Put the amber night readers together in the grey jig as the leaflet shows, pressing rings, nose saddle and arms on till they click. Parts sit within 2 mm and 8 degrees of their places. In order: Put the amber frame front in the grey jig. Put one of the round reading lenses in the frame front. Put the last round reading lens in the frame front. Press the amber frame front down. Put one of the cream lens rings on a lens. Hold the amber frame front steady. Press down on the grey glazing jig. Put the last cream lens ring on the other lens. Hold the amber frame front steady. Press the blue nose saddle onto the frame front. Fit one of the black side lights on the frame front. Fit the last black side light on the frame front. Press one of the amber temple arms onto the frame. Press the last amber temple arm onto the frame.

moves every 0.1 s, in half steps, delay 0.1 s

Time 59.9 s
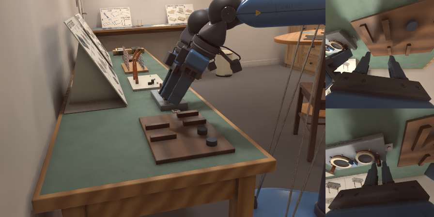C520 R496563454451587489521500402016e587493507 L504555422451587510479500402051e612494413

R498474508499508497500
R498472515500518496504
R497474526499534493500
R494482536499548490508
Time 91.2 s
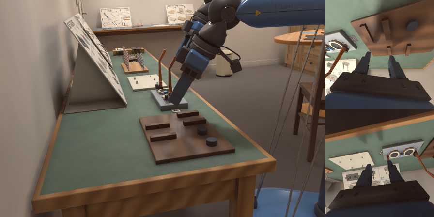C520 R512545500448585489522500402045e621493522 L504555422451587510479500402051e612494413

hold
hold
hold
hold
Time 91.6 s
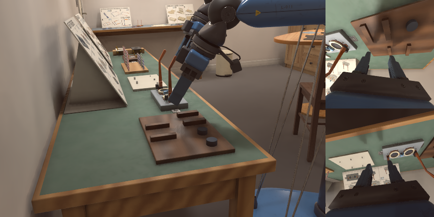C520 R512545500448585489522500402045e621493522 L504555422451587510479500402051e612494413

hold
hold
hold
hold
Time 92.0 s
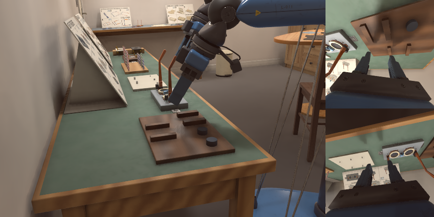C520 R512545500448585489522500402045e621493522 L504555422451587510479500402051e612494413

done
